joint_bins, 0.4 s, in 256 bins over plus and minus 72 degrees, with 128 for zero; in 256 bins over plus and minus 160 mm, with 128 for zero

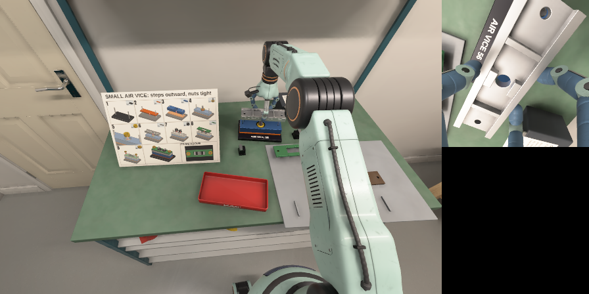R joints 3 58 44 0 74 7, 678 -38 124, -2 0 -100, 99 -17 -2, 62, tips 0 -49 147, 29 18 146, -29 18 145. Torso joints 315. Base. Head -5 52. Camera 44 203 700, 61 -5 -79, -9 -100 0

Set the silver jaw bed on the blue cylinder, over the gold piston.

128 129 129 128 127 128 81 128 128 128 120 132 127 135 132 127 128 128 128 128 128 128
